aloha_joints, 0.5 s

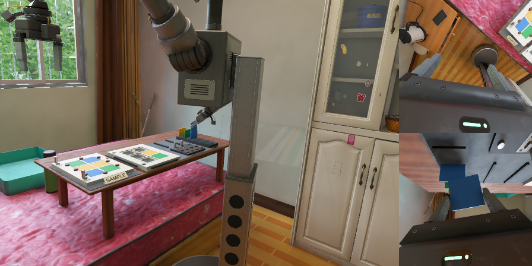R joints 29 94 -106 107 32 -25 84, 307 -660 937, 65 -26 -71, 20 96 -17, 77. L joints -16 133 16 105 -72 38 123, 420 506 1311, 0 0 -100, 0 -100 0, 110. Torso joints 887. Base. Camera -243 1154 1337, 27 -93 -24, -96 -29 5
[-0.282, 2.322, 0.274, 1.830, -1.259, 0.661, 2.153, 1.00, 0.498, 1.641, -1.842, 1.859, 0.562, -0.444, 1.472, 0.70, 0.887, 0.000, 0.000, 0.000]

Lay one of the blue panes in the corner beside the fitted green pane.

[-0.282, 2.322, 0.274, 1.829, -1.259, 0.661, 2.153, 1.00, 0.607, 1.490, -1.663, 2.012, 0.286, -0.765, 0.748, 0.66, 0.887, 0.000, 0.000, 0.000]
